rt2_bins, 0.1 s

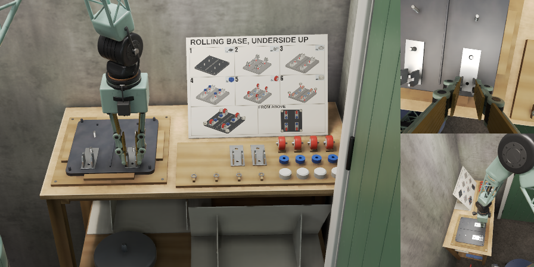R 516 -355 57, 0 0 -100, 0 -100 0, 28. Base. Camera -916 -568 1145, 81 1 -58, 0 -100 -2

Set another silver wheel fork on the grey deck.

0 128 128 128 128 128 128 194 128 128 128
